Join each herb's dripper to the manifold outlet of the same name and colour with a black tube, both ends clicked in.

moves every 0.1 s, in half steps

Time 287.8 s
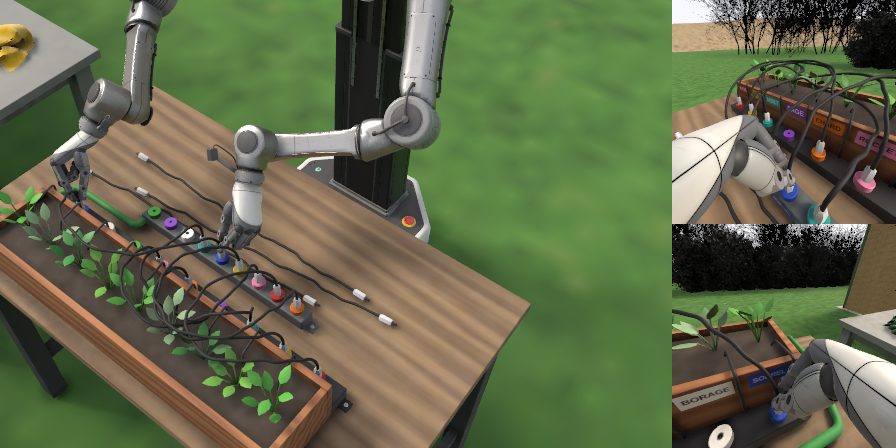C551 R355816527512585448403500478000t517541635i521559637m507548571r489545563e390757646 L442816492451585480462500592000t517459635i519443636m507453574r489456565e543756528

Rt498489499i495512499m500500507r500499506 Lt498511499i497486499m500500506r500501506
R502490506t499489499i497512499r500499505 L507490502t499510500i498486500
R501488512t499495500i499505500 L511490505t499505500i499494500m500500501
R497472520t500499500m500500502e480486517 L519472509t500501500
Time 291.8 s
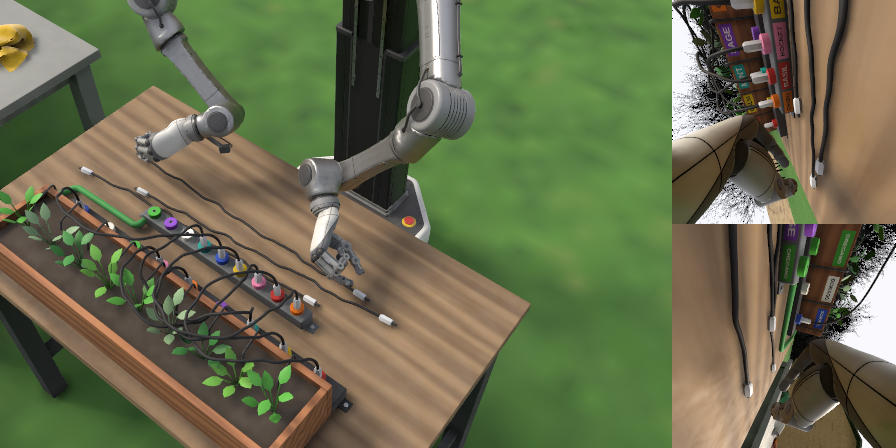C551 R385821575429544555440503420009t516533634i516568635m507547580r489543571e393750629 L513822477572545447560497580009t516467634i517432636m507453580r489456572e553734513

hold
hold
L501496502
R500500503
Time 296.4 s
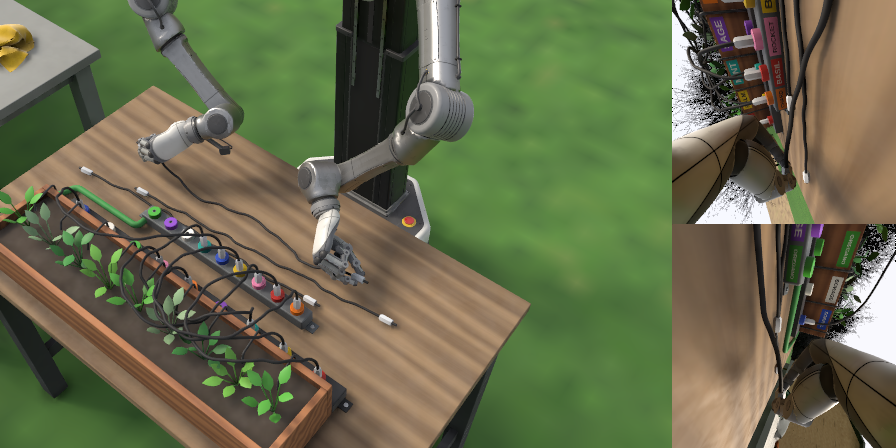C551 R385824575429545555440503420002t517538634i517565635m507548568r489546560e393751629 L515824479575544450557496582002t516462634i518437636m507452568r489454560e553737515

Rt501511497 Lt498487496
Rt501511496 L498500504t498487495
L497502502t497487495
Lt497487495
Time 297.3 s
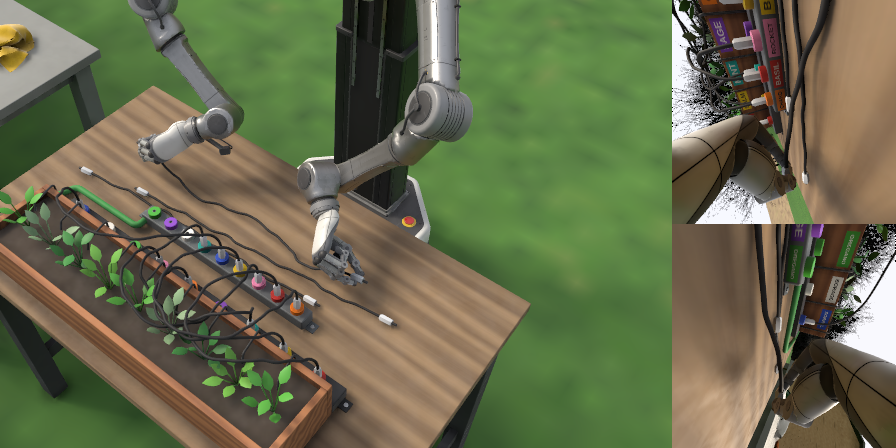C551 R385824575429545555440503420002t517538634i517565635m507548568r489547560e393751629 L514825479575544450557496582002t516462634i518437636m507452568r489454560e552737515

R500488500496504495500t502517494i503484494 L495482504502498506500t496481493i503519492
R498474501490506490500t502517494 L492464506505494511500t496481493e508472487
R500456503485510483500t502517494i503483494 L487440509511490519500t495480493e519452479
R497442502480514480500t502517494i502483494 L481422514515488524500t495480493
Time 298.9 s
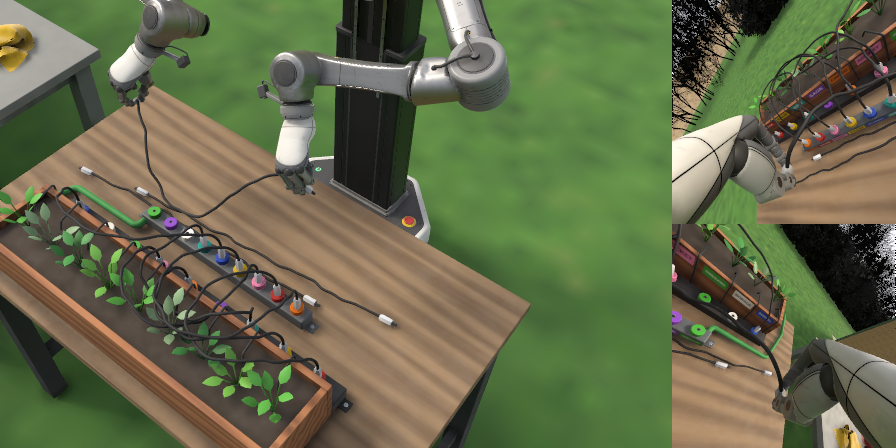C551 R387781572495596527416511446000t517540633i517564635m507549567r489547560e373735653 L485771498528596503528489595000t517461634i519438635m507452568r489453560e566707506

R503438498477516475500t502515495i503483494e473456524 L439452542518484531500t494482493i502517493
R504438495477516475500t502518493i504480492e480468524 L437456543520484530500t494481493i503518493
R507440492476516473500t502516494i503483494e493488520 L434458545518486529500t494480493i504519492m500500501r500500501
R510442490477518472500t502516494m500500501r500500501e495496521 L434460545518486531500t494476491i502523490
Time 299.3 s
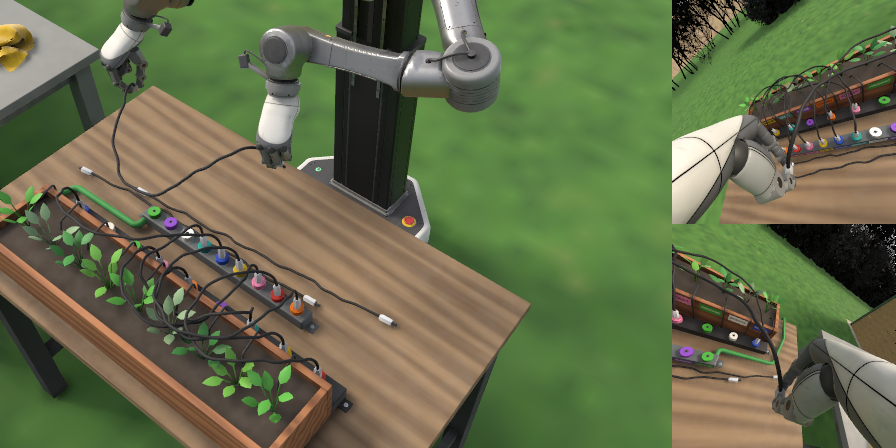C551 R389768570515598510413518454001t517540634i518564635m507549567r489547559e369729658 L471762508506598518520481596002t517462634i521438635m507451567r489453559e562707506

R511442487476518473500t502516494 L434462545518484531500t495472488i501526488
R512444486477516475500t502516494 L434464545518484531500t496468485i501529485
R513446483477516475500 L433466544517484530500t497465482i502532482
R509452479478516476500 L435470537514484529500t498462480i504537478e467520502
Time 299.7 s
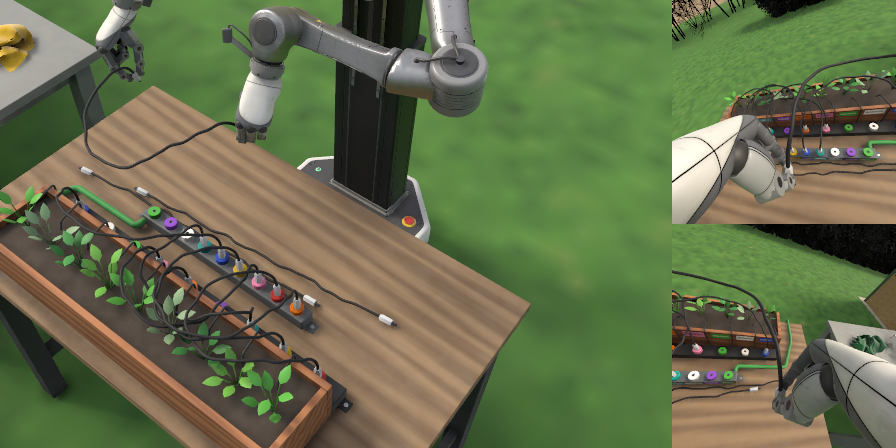C551 R392757566533594490412527461001t517540633i518565635m507549567r489547560e368729661 L456755517482594530514473595001t517461633i519438635m507451568r489453560e556711506

R499468464480514483500 L436482524509484526500t498462480i506538477
R487486448481512491500 L437498509501484522500t498463481i506537478
R471504427483510500500t502516494i502482493 L437516489493482515500t495470486i504531484m500500499
R464520413485508506500t503520492i503477490 L440530475485480511500t496468485i505533483
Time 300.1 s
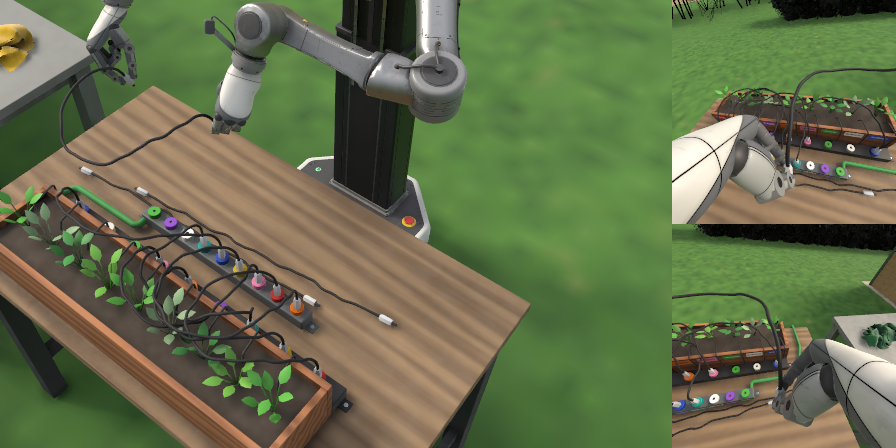C551 R389753554539588475411529465001t517540633i517565635m507549567r489547560e370732658 L441754519464589528507472596001t517461633i518438635m507451567r489453560e546716507

R460532408488508511500t503524490i504474488 L444542471481480509500t497464482i506536480
R461540412487508512500t504528487i506470486 L452552475481480509500t497461480i505538477m500501501
R467552420487508512500t505532484i507467483 L462564485481480509500t497462480i506538477e456548522
R473566428487508512500t505535482i506464480 L471574494481478509500t496462480e459550525
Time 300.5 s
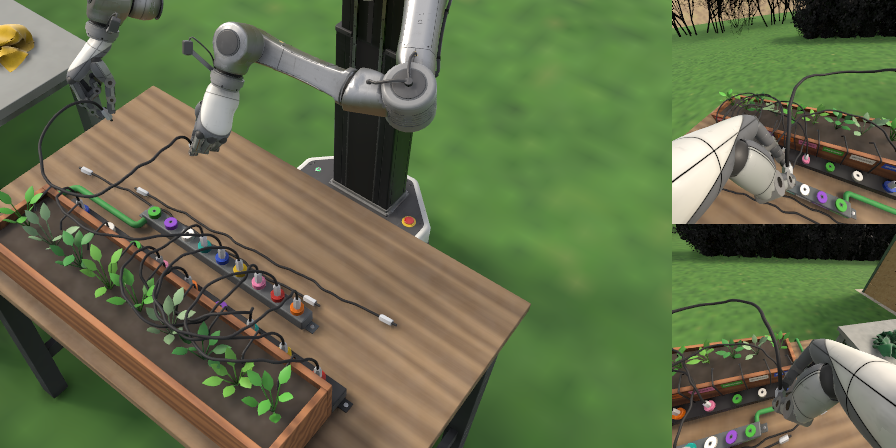C551 R380761535532588466408521467000t517540633i517564635m507549568r489547560e375736647 L430764513457589512494484598000t517461633i519438635m507452568r489453560e536725511

R480580435488508514500t505535481i508463479 L474580499480478507500t497462480
R485592442488508514500t505535481 L477584499480480507500t496462480
R487598448487508512500t505535482 L478586501480480507500t496462480
R489598454487510512500t505535482 L480584500481480509500t496462480e462556540
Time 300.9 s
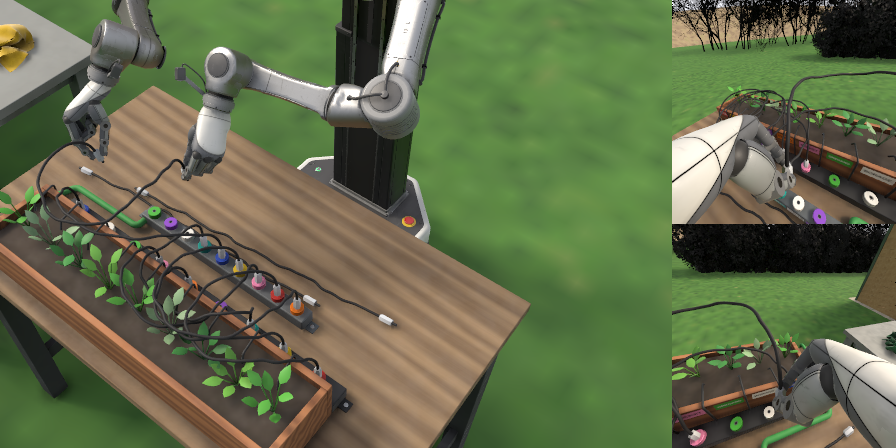C551 R376779522524587458405512471000t517541633i517564635m507549568r489547560e383746640 L424781512452588494480496598000t517461633i519438635m507452568r489453560e529737518

R492594461487508512500t505535482 L483582500483480507500t496462480e463550541
R493590470487508512500t505535482 L486580498483482507500t496462480e465548543
R495584479488508511500t505535482 L489576495483482507500t495462480e470556551
R496574488491506511500t505535481 L494568495486484505500t495462480e478562555
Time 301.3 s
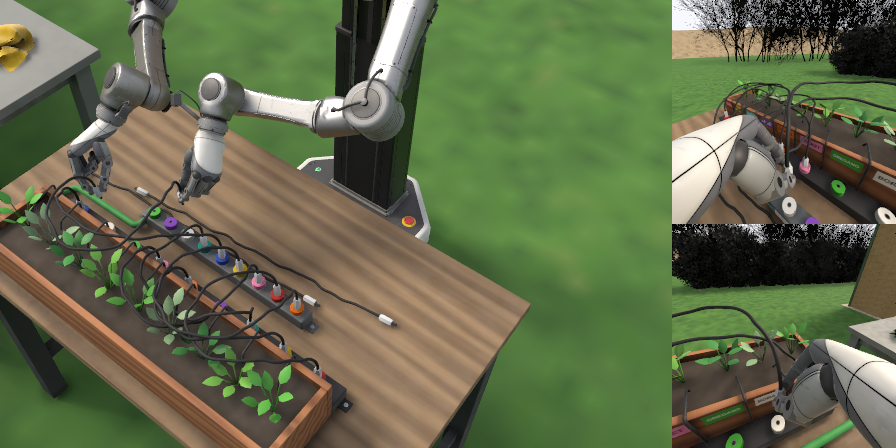C551 R373798514515585450403503476000t517541633i517564635m507549568r489547560e392754636 L420798510449583477467506594000t517461633i519438635m507452568r489453560e522748527

R498554494491504509500t505535481 L496552495491488504500t495462480e485552551
R499532498t505535482 L500532497492494503500t495462480e490534534
R501514502498502504500t504530485i507467483 L503514500t493466483i505535480
Rt503523490i505474488m500500499r500500499 Lt491470486i504531484m500499499
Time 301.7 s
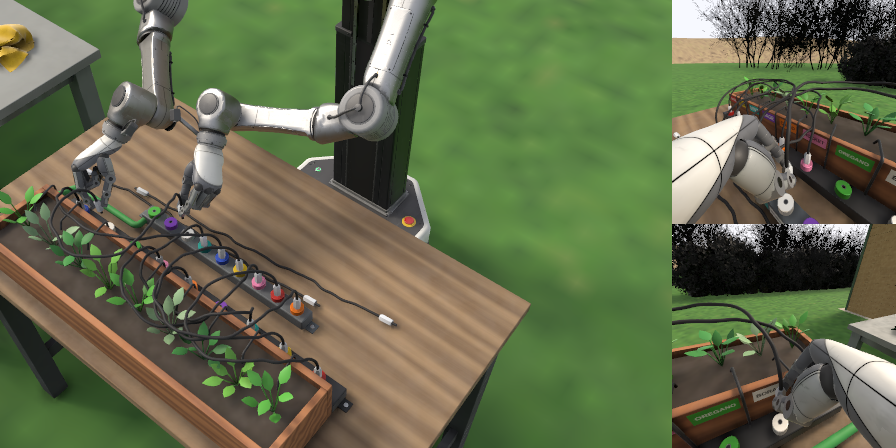C551 R372806513511584446403498478000t517541633i517564635m507549568r489547560e397758635 L420806509449581470462510592000t517461633i519438635m507452568r489453560e521756534

Rt502515495i503481493 Lt492477490i503524489m500499498r500500499
Rt502514495i503483493 Lt493482493i502518492m500499499
Rt502515495 Lt494482493
Rt502516494m500500501 Lt494481493m500500501
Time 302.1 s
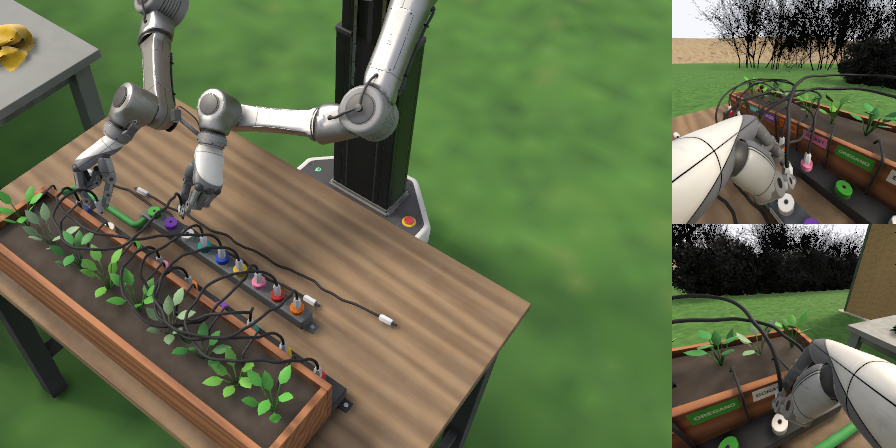C551 R372806513510584446402498478001t517539634i517564635m507549567r489547559e397758635 L420806509449581470462510592002t517462633i518438635m507451567r489453559e521756534

R503496500 L502498499500498500500t493481494i502518493r500500501
Lt493481493m500501501
Lt494481493
Lt493481493
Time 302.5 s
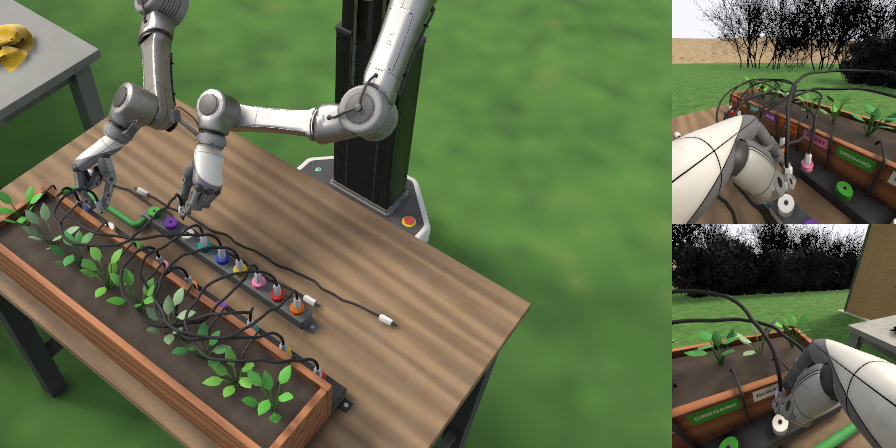C551 R372806513510584446402498478001t517539634i517564634m507549567r489547559e397758635 L420806509450581470461510592001t517462634i517438635m507451568r489453560e520756534

R504496502 Lt493481493i503519492
Lt493481493
Lt494481493
R501498502 Lt494481493
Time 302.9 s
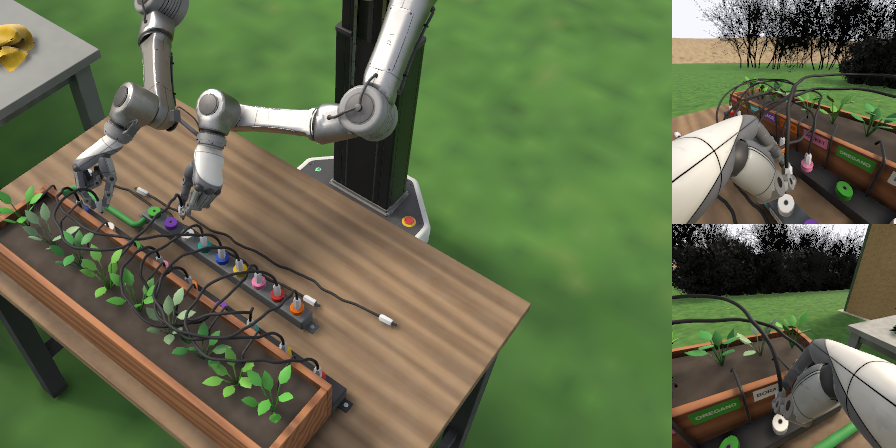C551 R373806513510584446402498478001t517539634i517564634m507549567r489547559e397758635 L420806509450581470461510592001t517462634i517438635m507452568r489453560e520756534

Lt494481493
R501500502 L503500500t494481493
R504520502497500500500 L503520500505500496500t494481493
R504542502 L503544498511500492500t494481493
R504546502 L502548499510500493500t494481493
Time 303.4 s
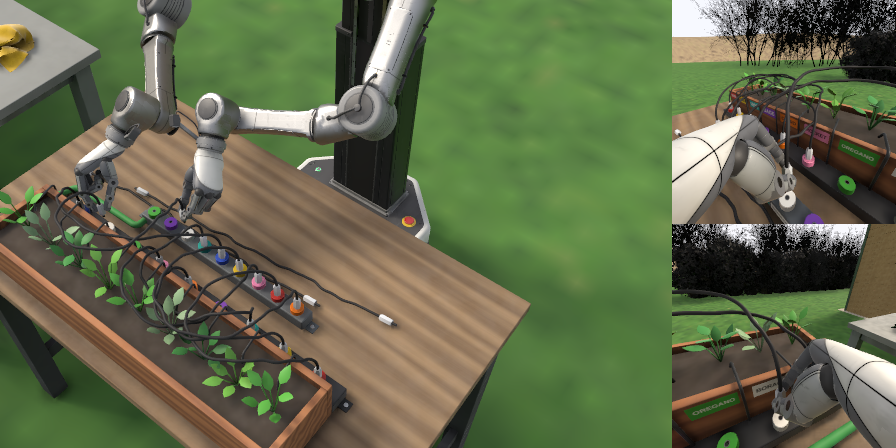C551 R373811513510583446402498478001t517539634i517564634m507549567r489547559e399760635 L420811509452583473461507592001t517462634i517438635m507452568r489453560e520757535

R501536502 L502538499t494477491i504523490
R502526503 L502526503t494477491
R502518503 L504518502t494481493i502518493
R501512502 L504512502t494481493i497515494e494498502
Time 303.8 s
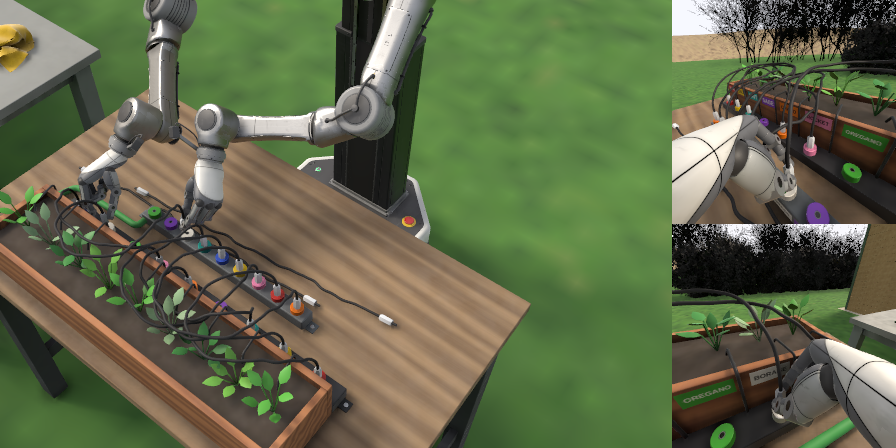C551 R373817513510583446402498478001t517539634i517564634m507549567r489547559e402762634 L420818509453585475461506592001t517462634i523438635m507452568r489453560e519759538

R501510502 L503510500t494481493
R503512500 L501512502t494481493i501518493
R503512500 L501514502t493481493
R501510502t502518493i503481493r500500501e501498492 L503512500t494479492i503521491
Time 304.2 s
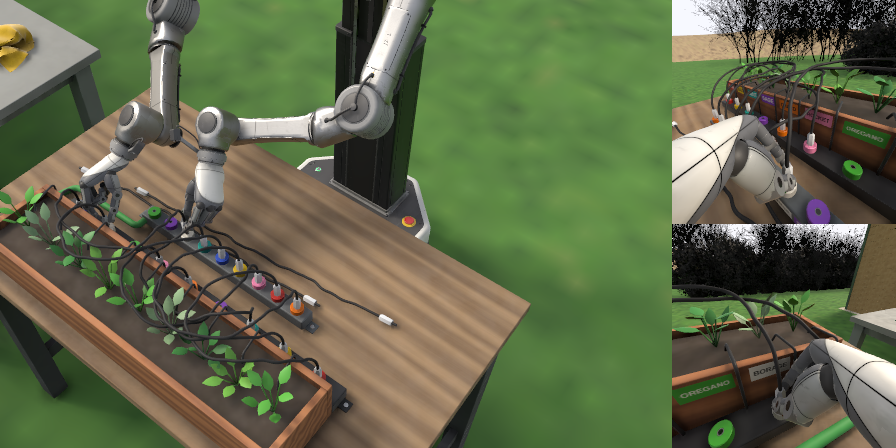C551 R373819513510583445402498478001t517539633i517564634m507549567r489547559e403762633 L420819509453584474462506592001t517462634i518438635m507452568r489453560e518759538

Rt503522491i504478491 L503512500t494475490i503524489
Rt503526489i505474488 Lt495472488i502527487
Rt504529487i506470486 Lt496468485i501529485
Rt504532484i507467483 Lt497464482i502533482
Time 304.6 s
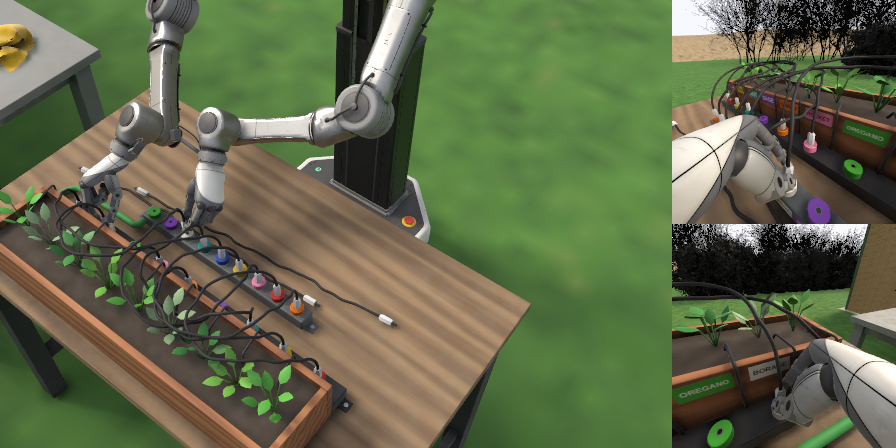C551 R373820513510583445402497478000t517540633i517564634m507549567r489547560e403762633 L420820509452584474462506592000t517461633i520438635m507452568r489453560e518759538

Rt505535482i508464480 Lt498462480i504536479
Rt505535482 Lt498462480i505537478
Rt505535482 L502506499t498462480
Rt505535482 L503498500t498462481
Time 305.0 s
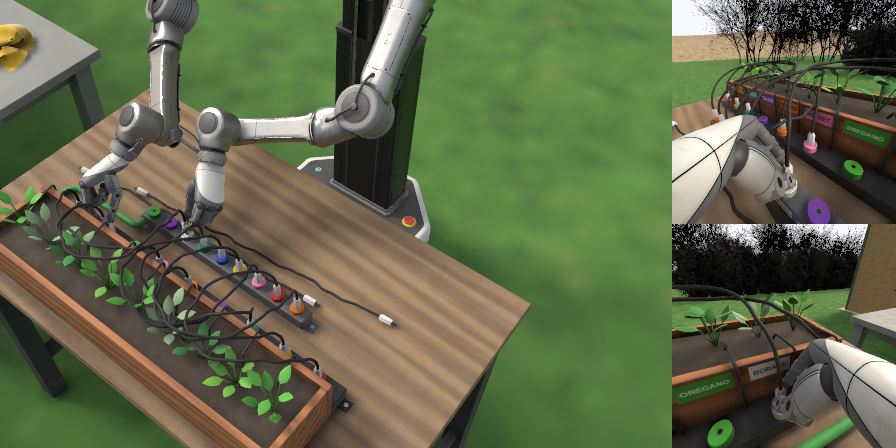C551 R373820513510583445402497478000t517541633i517564634m507549567r489547560e403762633 L420819509452584474462507592000t517461633i519438635m507452568r489453560e518759538

Rt505535482 L501490502t497462481i506538478
Rt505535482 L500490503t497462480
Rt505535482 L501492504t496465483i505534481
Rt505535482 L502500503t494473488i504527487m500499499r500500499
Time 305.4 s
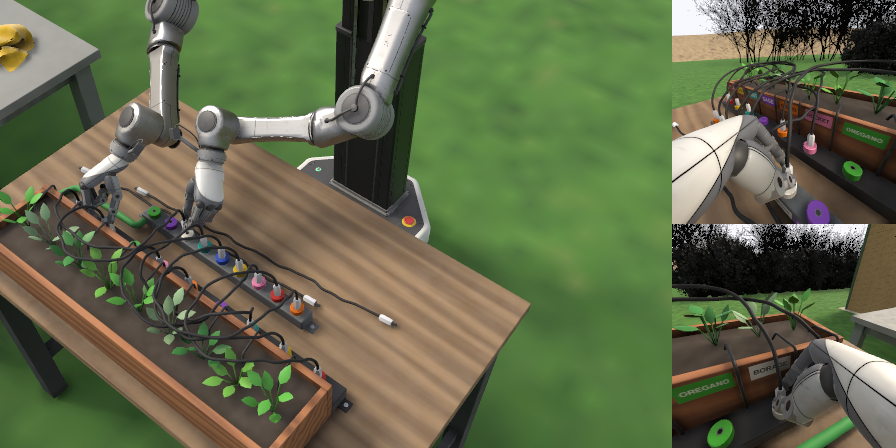C551 R373820513510583445402498478000t517541633i517564634m507549567r489547560e403762633 L420818509453584475461506592000t517461634i518438635m507452568r489453560e519759538

Rt505535482 L501506502t493481492i502519492m500499498
Rt505535482 L501512502t493482493i502518493m500500499
Rt505535482 L503512500t494481493
Rt505535482 L503508500t494480493i504519492m500500501r500500501
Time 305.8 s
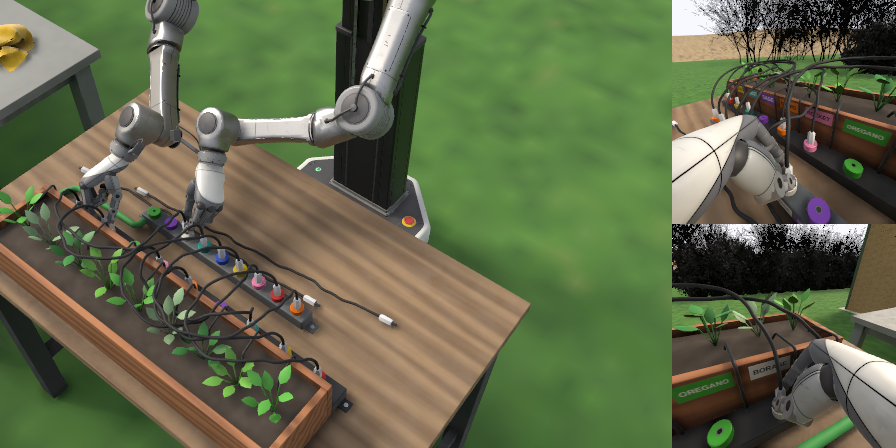C551 R373820513510583445402498478000t517541633i517564634m507549567r489547560e403762633 L420820509453584474462506592001t517462633i518438635m507451566r489453559e518760539

Rt505535482 L501506502t494476491i503523490m500500501
Rt505535482 Lt495472488i503526487
R501502502t504535482 Lt496468486i500528486
Rt504535482 Lt497464483i500531483
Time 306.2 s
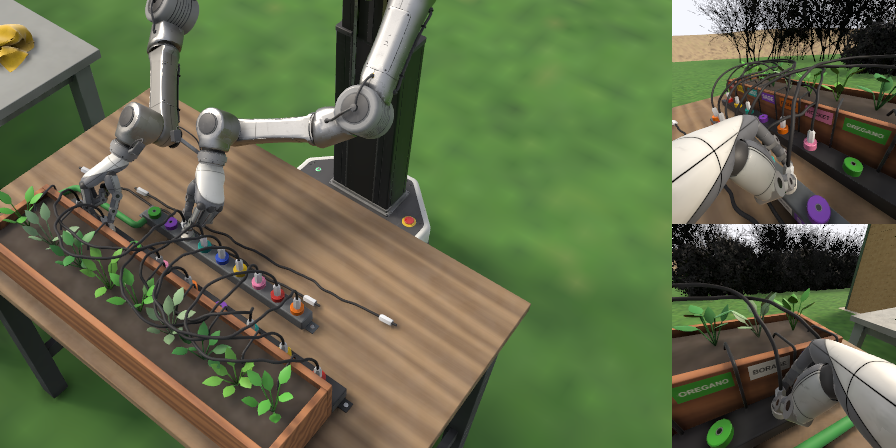C551 R373820513510583445402498478000t517541633i517564634m507549567r489547560e403762633 L420821509453584474462506592001t517462633i520438635m507451567r489453560e518760539

Rt504535482 Lt498463481i503535480
Rt504535482 Lt498461480i504537479
Rt504535482 Lt498461480i505537478
Rt504535482 Lt498462480
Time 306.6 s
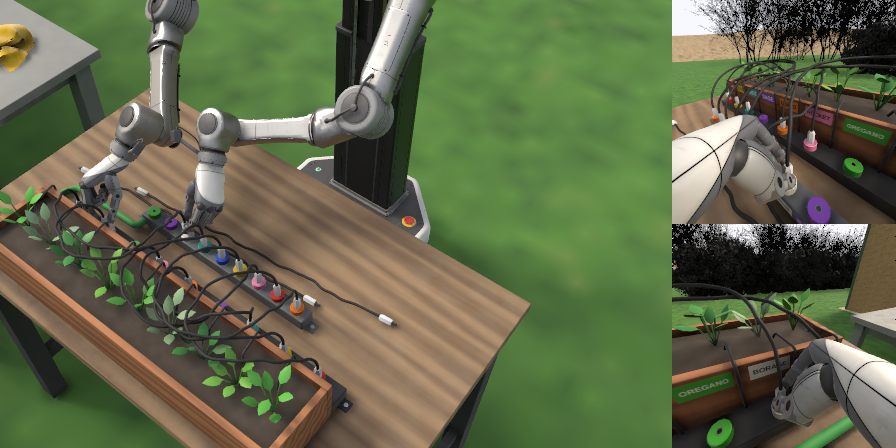C551 R373820513510583445402498478000t517541633i517564634m507549567r489547560e403762633 L420820509453584474462506592000t517461633i519438635m507451567r489453560e518760539

Rt504535482i508463480 Lt497462480
Rt504535482 L503506500499500498500t497464482i505536479
Rt504535482 L504512499496500498500t496465483i505535480
Rt504535482 L504514499496500498500t496466483i505534481
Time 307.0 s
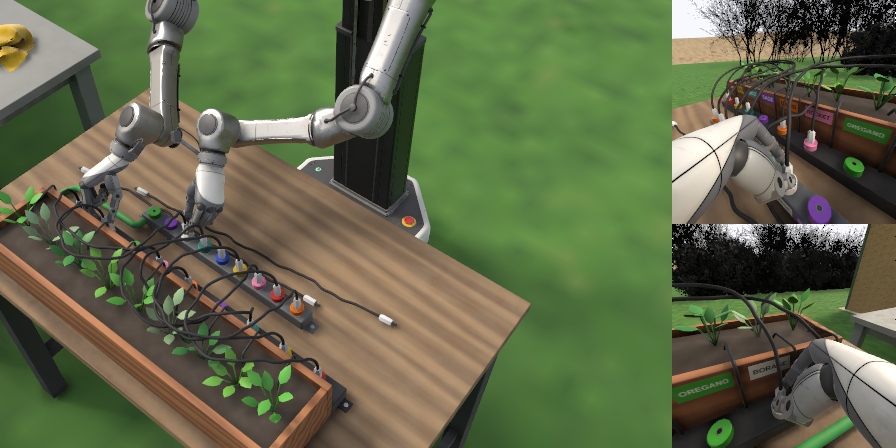C551 R373820513510583445402498478000t517541633i517564635m507549567r489547560e403762633 L420821509453584473462508592000t517461633i519438635m507451567r489453560e518760539

Rt504535482 L506518501496500498500t496467484i505533482
Rt504535482 Lt495467484e492500503
Rt504535482i508463479 L506516498t495468485
Rt504535482 Lt504467485i505532483
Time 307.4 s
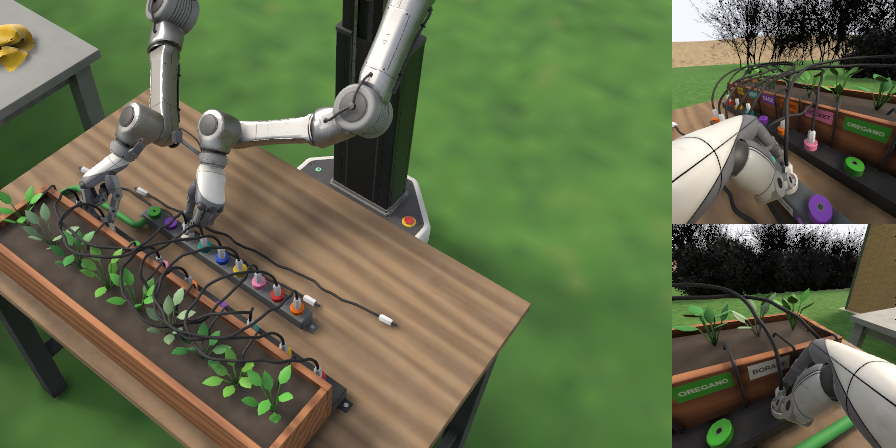C551 R373820513510583445402498478000t517541633i517564634m507549567r489547560e403762633 L420822509453584472462510592000t517461633i518438635m507451567r489453560e518760539

Rt504535482 Lt504467485
Rt504535482 Lt504468485
Rt502519493i504480492 L504510499t502483494i502517493
R503498500500500500500t500501500i500499500 L503500500500500500500t500501500i500501500
Rt500499500i499500500 L503496500i500499500
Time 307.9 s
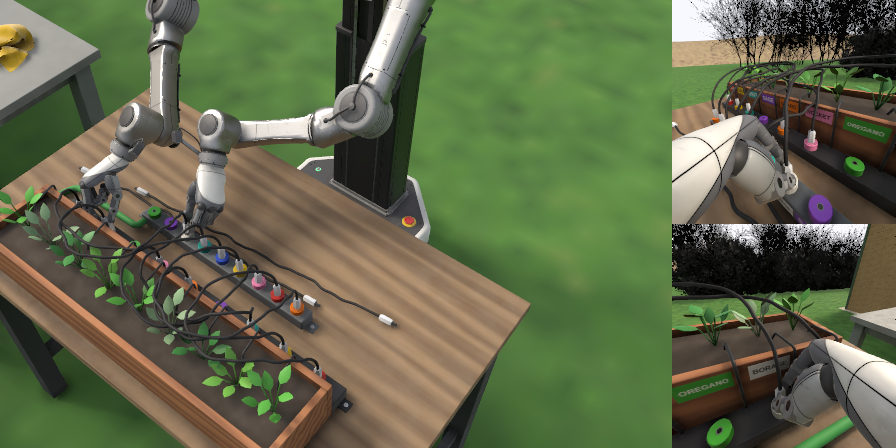C551 R373820513510583445402498478001t517540634i518565635m507549568r489547560e403762633 L420821509453584472462510592002t517462633i518437635m507451567r489453560e518760539

R501496502i499501500
R501490502t500500499 L501490502503500500500t500500499
R502480499502500499500t500500499i500500499 L500478500507500502500i500500499
R502472496503500498500t500499499i500501499 L498468497510500503500t500503500i500497500
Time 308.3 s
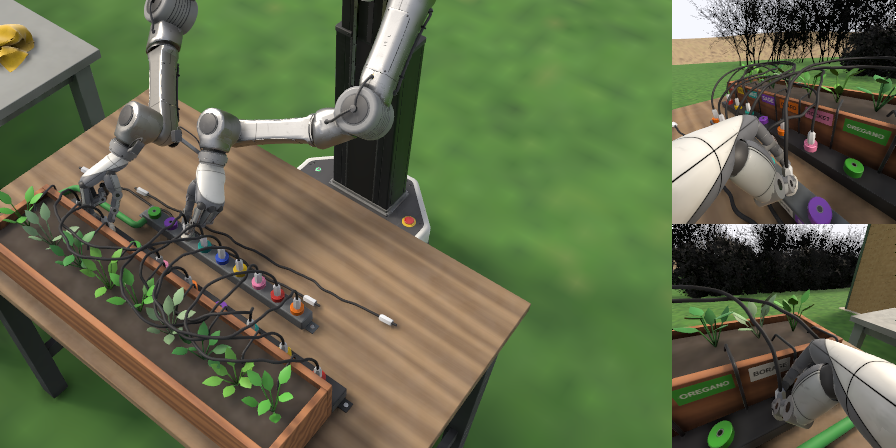C551 R373819513511583446402498478004t517538633i517567635m507549568r489547560e402762633 L420820509453584474462507592004t516464633i518435635m507451567r489453560e519759538

R502472496506500498500t500499500 L498468494512500503500
R502478496 L499476496511500502500i500498500
R500486497i500502500 Li499499500m500501505r500502505
Lt500501501m500502508r500501505
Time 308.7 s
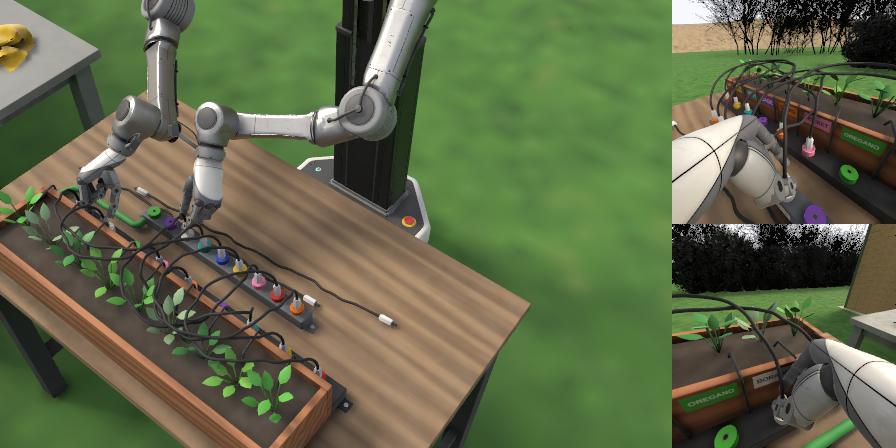C551 R373815512511584448402500478004t516537633i517566634m507549568r489547560e401760632 L419815508451585480462500592008t516466633i518433635m507452569r489454561e520758536

Ri500503501 Li499499500m500501509r500501506
Li499499500r500501505
R498496501502498499500t500499501m499498513r500496511 L505498504t500498500i499503500m499500505r500502506
R498496504t500501501i500499501 L511498505t501495500i500504500r500502504e504496495
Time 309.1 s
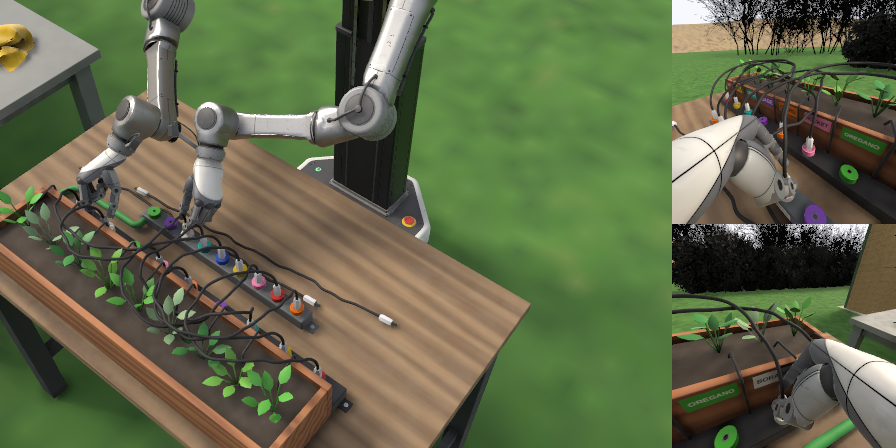C551 R373815512512584448402500478004t516537633i517567634m507548571r489545563e400760632 L419815509451585479462501592008t516467634i517432635m507453578r489456569e520758536

L511498505i501505500
R500498503t501503501i500498501 L507500502t501496500i501505500
Rt500503500i500496500 Lt500496500i500505500
Rt500504500i500495500 Li500505500
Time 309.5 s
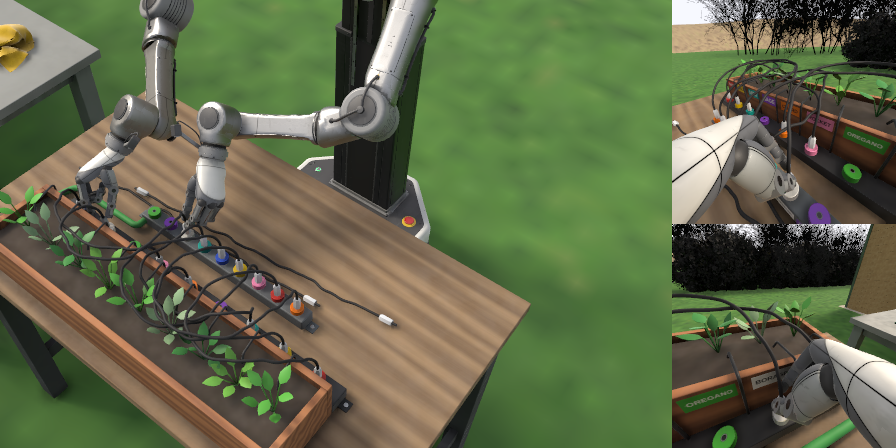C551 R373815513512585448403500478001t517539634i517565636m507547580r489543571e400760633 L421815509452585479462501592000t517461634i517438636m506453580r489457571e521757535

Rt501505500i501494500 Lt500496500i500505500
R501500502i501495500 Lt501496500i501505500
R502504503t501505500i501494500 L501504502t501495500i501506499
R502512506t501506500i501493499 L501510502t501493499i501507498
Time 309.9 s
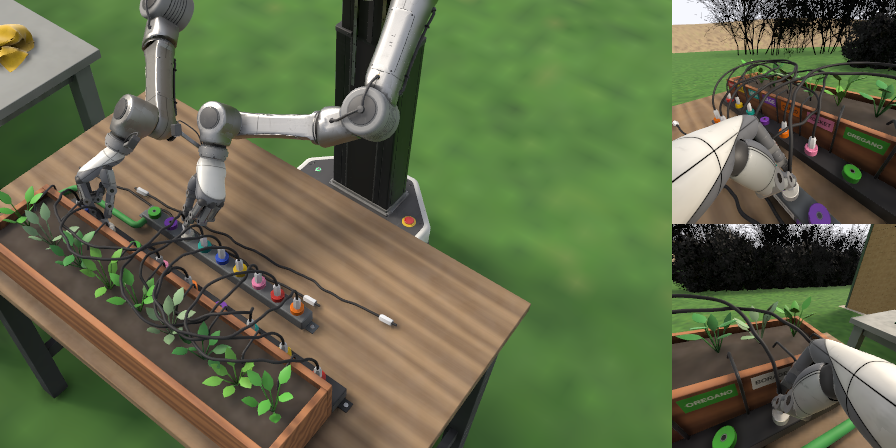C551 R373815513512585448403500478000t517542635i518561637m506547580r489543571e400760633 L421815509451585479462501592000t517460635i518442636m506453580r489457571e521757535

R502518506t501504499i500496499 L501514502t501496499i501504499
R501520504t502515495i503483495m500500498r500501499 L501518502t502481493i503520492m500500499r500500498
R498520501t501511496i502486496m500500497r500501498 L500518500t503476491i505525490m500500497r500500497
Rt501511497 Lt502482494i503519493m500500496r500500497
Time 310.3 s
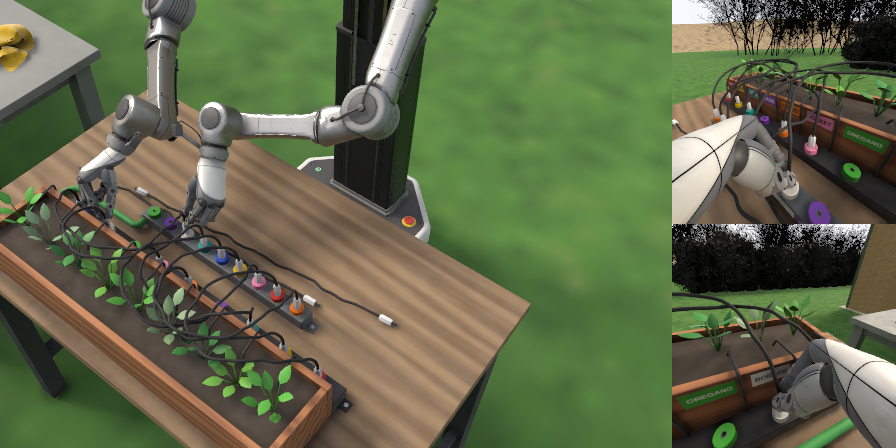C551 R373815513512584447403500477000t517542635i519560637m506547579r489544570e401760633 L421816509451584479462501592000t517460635i517442636m506453579r489457569e521758536

Rm500500498r500500498 L502516499502500499500t501488496i502513496r500499497
Rt501511497 Lt501489497i502511497
Rt501511497 Lt501489497
Rt501511497 Lr500500501
